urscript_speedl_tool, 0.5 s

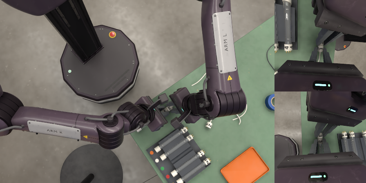R 97 765 59, 55 82 13, 54 -23 -81, 17. L 128 767 74, -33 94 4, -54 -22 81, 18. Camera 785, 0 99 17, 100 0 0

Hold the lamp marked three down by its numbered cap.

speedl(in_tool([-0.007, 0.001, -0.006, 0.00, 0.00, 0.00]), a=5) # right
rq_move(254) # right
speedl(in_tool([-0.006, 0.001, -0.005, 0.00, -0.01, -0.01]), a=5) # left
rq_move(254) # left
